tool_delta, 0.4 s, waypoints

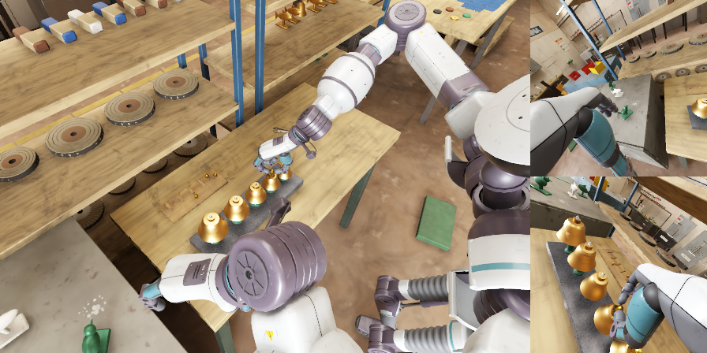R 46 865 734, 0 100 0, -99 0 11, 4, tips 24 40 133, 27 76 135, 8 54 92. L -90 555 187, 0 100 1, 99 0 -10, 119, tips 21 14 152, 30 -130 154, 6 -130 154. Base. Camera 992, 2 77 64, 100 -3 0

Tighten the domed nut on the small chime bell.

R501501500500500508496t500502500i500492500m500500500 L500500500 B500500500
